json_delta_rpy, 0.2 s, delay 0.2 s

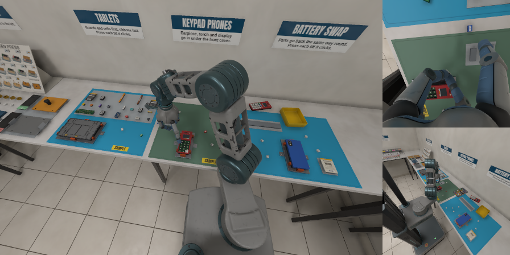R 452 329 76, 0 0 -100, 61 -80 0, 0, tips 0 -6 158, 100 0 155, 0 9 158, -99 0 155. Base. Camera 13 171 693, 59 6 -81, 11 -99 0

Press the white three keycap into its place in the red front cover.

{"arm": {"position": {"x": -3.6, "y": -6.4, "z": 0.3}, "rotation": {"roll": 0.1, "pitch": -0.1, "yaw": 8.3}}}
